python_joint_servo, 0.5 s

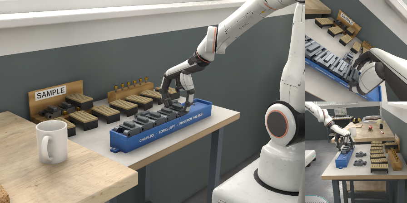R joints 20 -7 131 25 27 -53, 530 -103 79, 1 -1 -100, 100 0 1, 59, tips 21 25 177, 34 106 178, 9 106 177, -14 61 79, -31 60 72. Torso joints 430. Base. Camera -289 966 538, 63 -71 -32, -75 -67 2
arm.servo_j([0.355, -0.127, 2.290, 0.437, 0.473, -0.932])
arm.gripper.move(0.059)
arm.move_thumb(0.021, 0.025, 0.177)
arm.move_index(0.034, 0.106, 0.178)
arm.move_middle(0.009, 0.106, 0.177)
arm.move_ring(-0.014, 0.061, 0.079)
arm.move_little(-0.031, 0.060, 0.072)
torso.move(0.430)
base.move(0.000, 0.000, 0.000)

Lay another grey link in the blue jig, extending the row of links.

arm.servo_j([0.356, -0.129, 2.290, 0.434, 0.477, -0.930])
arm.gripper.move(0.068)
arm.move_thumb(0.021, 0.022, 0.177)
arm.move_index(0.034, 0.111, 0.178)
arm.move_middle(0.009, 0.111, 0.177)
arm.move_ring(-0.014, 0.056, 0.089)
arm.move_little(-0.030, 0.056, 0.082)
